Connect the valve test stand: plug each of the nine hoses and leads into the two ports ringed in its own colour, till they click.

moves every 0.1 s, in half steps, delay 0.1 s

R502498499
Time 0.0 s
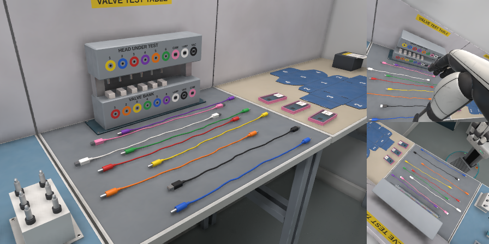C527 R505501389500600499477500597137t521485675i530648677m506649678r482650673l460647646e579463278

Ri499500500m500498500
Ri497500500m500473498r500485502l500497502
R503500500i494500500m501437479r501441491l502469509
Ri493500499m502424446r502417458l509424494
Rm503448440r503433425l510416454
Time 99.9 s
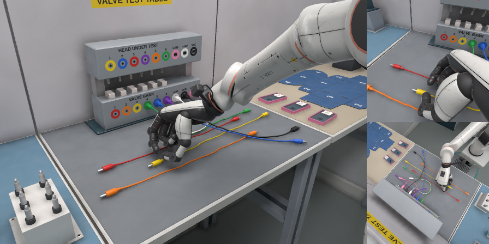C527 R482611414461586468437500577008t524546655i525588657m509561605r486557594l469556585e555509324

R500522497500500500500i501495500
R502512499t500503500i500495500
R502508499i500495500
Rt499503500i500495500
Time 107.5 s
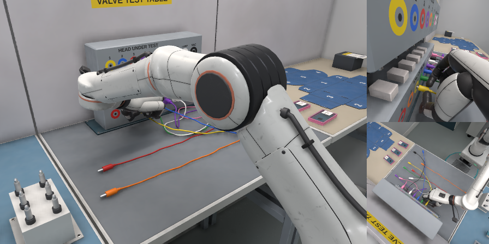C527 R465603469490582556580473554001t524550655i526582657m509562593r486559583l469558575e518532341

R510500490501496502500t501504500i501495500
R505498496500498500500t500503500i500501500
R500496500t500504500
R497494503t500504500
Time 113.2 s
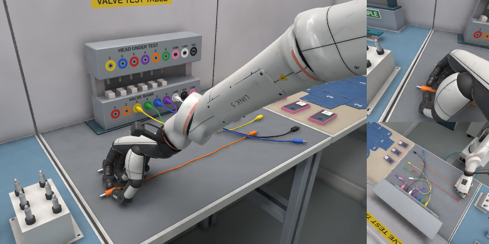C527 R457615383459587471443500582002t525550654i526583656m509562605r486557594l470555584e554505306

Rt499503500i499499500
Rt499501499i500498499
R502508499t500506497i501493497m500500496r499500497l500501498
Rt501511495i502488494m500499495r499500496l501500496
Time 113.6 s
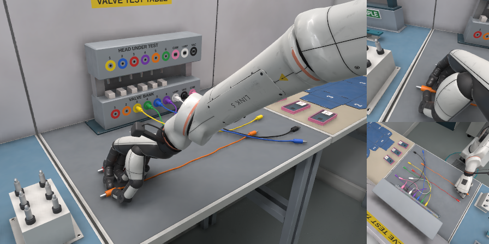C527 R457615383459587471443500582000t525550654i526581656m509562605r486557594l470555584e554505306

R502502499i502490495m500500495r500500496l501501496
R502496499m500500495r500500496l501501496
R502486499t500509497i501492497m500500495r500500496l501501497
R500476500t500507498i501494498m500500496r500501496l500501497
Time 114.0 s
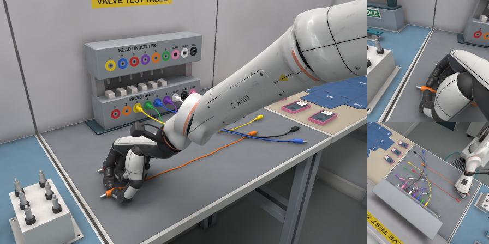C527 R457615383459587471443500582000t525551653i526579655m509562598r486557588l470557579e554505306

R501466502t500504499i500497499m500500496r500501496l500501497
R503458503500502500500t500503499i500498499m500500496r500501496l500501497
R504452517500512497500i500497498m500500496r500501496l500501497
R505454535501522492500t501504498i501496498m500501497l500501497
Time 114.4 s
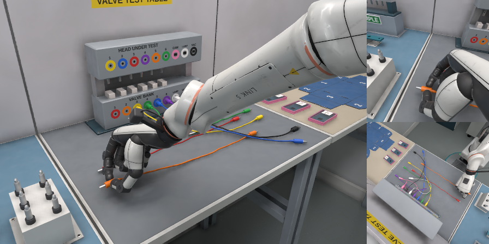C527 R457608384459587472444500583000t525551654i526580656m509561593r486558583l470558575e557504303

R505462547501526489500t501505498i501495498m500502498r499501498
R505470553500526487500t501507497i501494497m500502498r499502498
R506478557500528487500i501493496
R507480562500532487500t501508497r500502499
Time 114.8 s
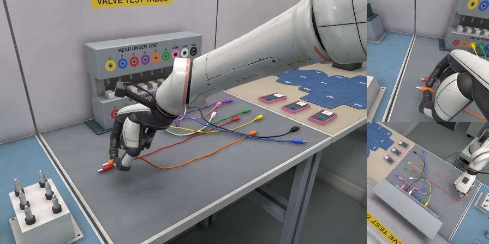C527 R458600394462590479462505592000t525551654i526580656m509564589r486560580l469559572e557504301

R508484566500536487500i502492497
R509486570500538487500t501508497
R510488578501542489500
R512492586502548490500
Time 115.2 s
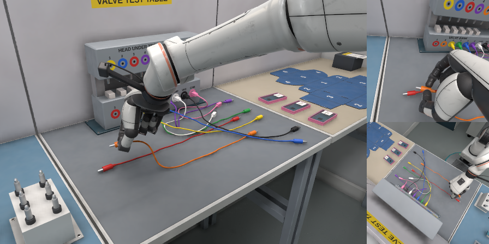C527 R460597410465593488489509599000t525551654i527580657m509564589r486561580l469559572e553505306

R513496591506554492500
R511502589512556495500
R510506585519556498500
R508512582526554500500
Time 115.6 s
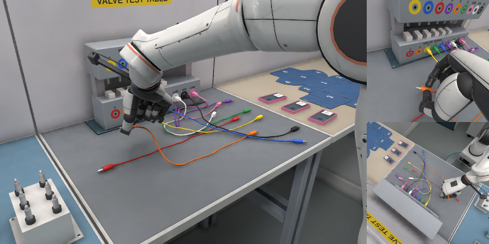C527 R462597431468594506530504595000t525551654i527579657m509564589r486561580l469559572e544508316

R504514577531554500500
R499520571536552496500
R491522567538552492500
R483520561531544493500
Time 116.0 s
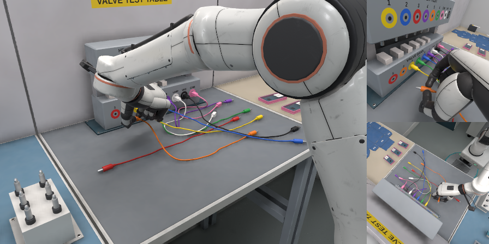C527 R463600449477590538564484575000t525551654i527579657m509564589r486561580l469559572e532515326

R480518551521532493500
R485512533512518495500
R491506518
R496502508
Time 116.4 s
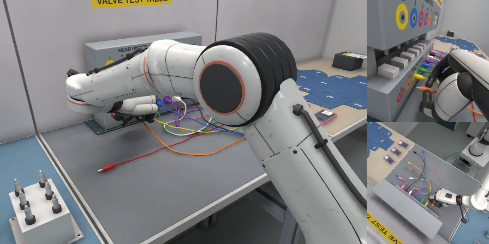C527 R460603459490584553577473558000t525551654i527579657m509564589r486561580l469559572e518528336

R498500504t501506498i500495497
Rt501503498i500497498
R502498499
Rm500500501
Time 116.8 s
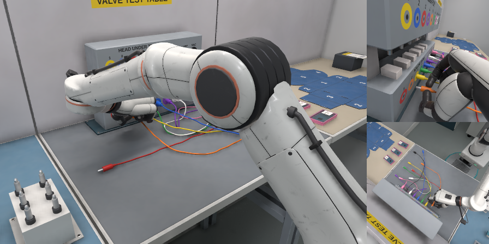C527 R459603460490584553577473558000t525551654i526580657m509564589r486561580l469559572e516530337

Rt500504499l500500501
hold
R499498506501506502500
R496498511503512503500
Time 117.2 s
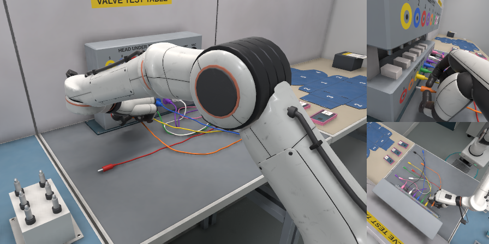C527 R459603460490584553577473557000t525551654i526580657m509564590r486561580l469559573e516530337

R493500511501510502500
R496500508t501505498i500495498l501500500
R498498507503502500500t501504498i500496498
R498496507
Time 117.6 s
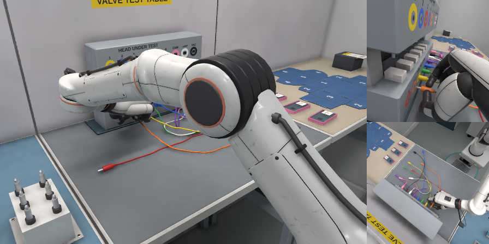C527 R458603463493583555581473552000t525551654i526580657m509564590r486561580l469559573e513534339

R495498507
R497498505
R498498504
hold
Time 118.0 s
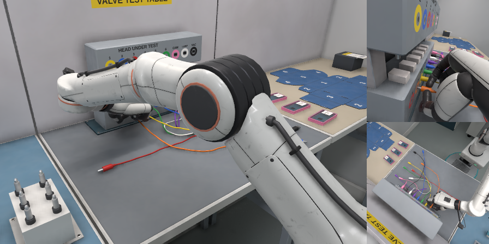C527 R457603464493583555581472552000t525551654i526580657m509564590r486561580l469559573e512536340

Rt501505499
Rt501505498i501495497
Rt501507497i501493496
Rt502513494i502488493m500500501r500499501
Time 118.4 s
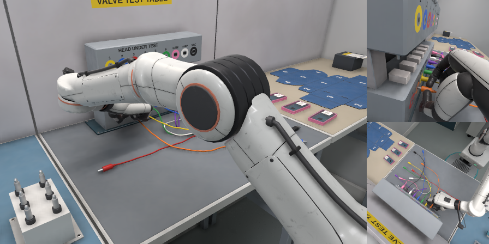C527 R457603464493583555581472552000t525551654i526580656m509564590r486561580l469559573e512537340

R500498503t503519491i504482490
R498498504m500500499
R498498504m500500499r499501499
R498498507
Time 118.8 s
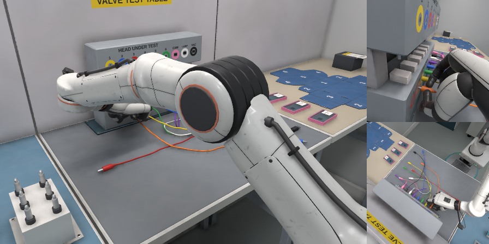C527 R456603465493583555581472552000t524552654i526579656m509564590r486560581l469559573e512537341

R496498508t504519490l500500499
hold
hold
R501498502t503516492i503485492
R502498499t501506497i501494497
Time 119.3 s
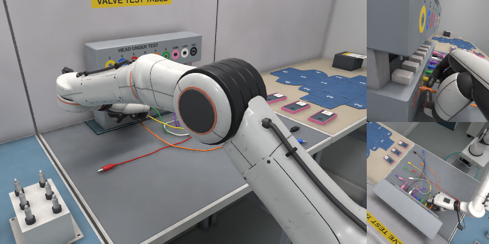C527 R456603465493583555581472552000t524552654i526579656m509564590r485561580l468559572e511538341

Rt500499500i500501500
R503498497
Rt500498500i500502500
R506500495498498501500t500498500i500502500
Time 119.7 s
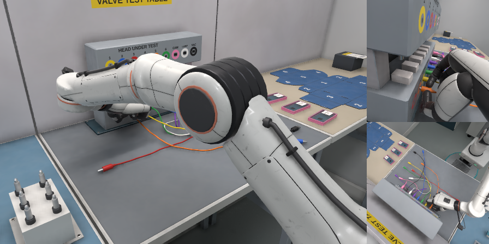C527 R456603465493583556581472552001t524550654i526581657m509564590r485561580l468559572e511538341

R513500487501494502500
R518500480503492503500t500504500i500497500m499498516r501496514l502496513
R516500479503492503500t500506500i500495500
R516500482503492503500
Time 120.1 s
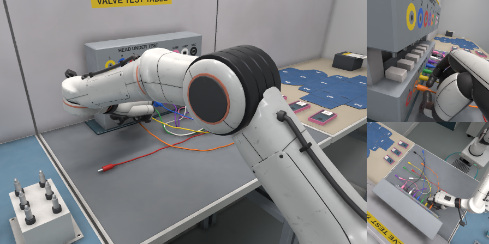C527 R458604463489582556579473555000t524551654i526581657m509561599r486558588l470556580e514533339

Rt500504500i500495500m500501503
Rt500503500i501495500
R500496500t500503500
R498494501t500499500i500499499
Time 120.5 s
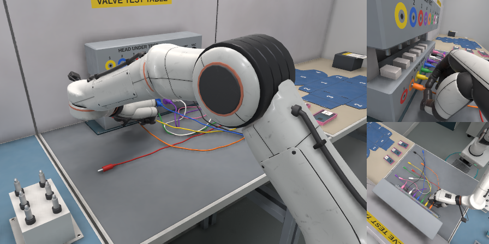C527 R459604461487581557577473557000t524556655i526577658m509561605r486557594l470555585e517529336

R495496507t501503498i501495497m500500499r500500499l500501498
R492500509t501504498m500500498r500500498l500501497
R489498509t501505498i501494498m500500497r500501497l500501497
R486496511t501506498i501494498m500500496r499501497l500500497
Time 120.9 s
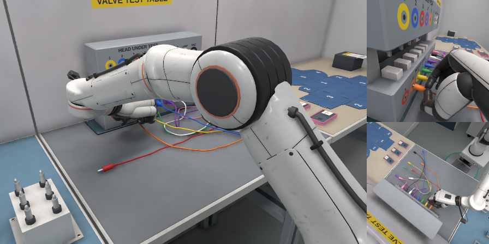C527 R458604462487582556578473557000t524556655i527576656m509562604r486557592l470556583e516530337

R486494514t501506497i501493497r499501497
R487492513t501507497m500500497
hold
Rt502508496i502491496r500500498l501501499
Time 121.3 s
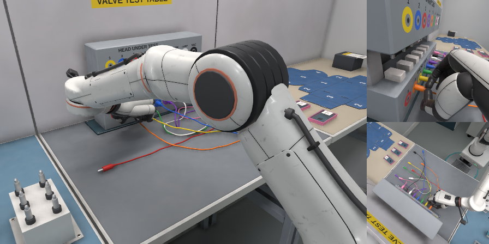C527 R457603463487582556578473557000t524556655i526576657m509562599r486558589l469556580e516531337

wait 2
R497498503t501505498i501495498m500500499
R503498497t499500500i499500500m500500501r500500501l500499501
R505498493t500499500i500501500m500500501
R506496492t500498500i500502500
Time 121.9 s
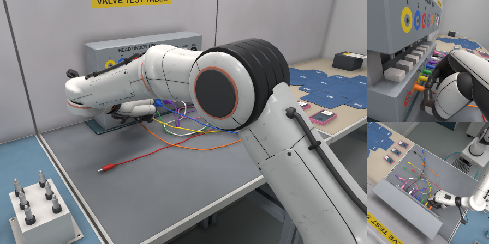C527 R458603462487581557578473557000t524556655i527576657m509562599r486558588l470557579e516530337

R510490490t500497500i500503500
R513480487t500495500i499506500m500500501r500500501l500500501
R518470478t500490500i498510500m500500503r500500503l501500502
R524458470t501492500m500500503l501500502
